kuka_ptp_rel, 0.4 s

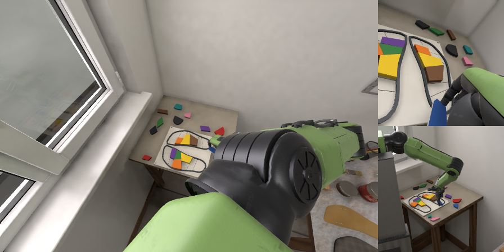R joints -52 55 106 -23 65, 225 -411 83, -5 2 -100, 98 -21 -5, 46, tips 15 3 124, 15 84 125, 6 43 70, -10 40 63. Torso joints 888. Base. Head -49 55. Camera 98 -55 832, 37 -43 -82, -75 -66 0

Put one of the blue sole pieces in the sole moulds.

PTP_REL {A1 11.19, A2 -5.58, A3 5.41, A4 -25.38, A5 10.93}
GRIP(30.8)
SET_thumb({thumb_x 1.0, thumb_y 0.6, thumb_z -0.2})
SET_index({index_x -0.3, index_y -1.0, index_z 0.0})
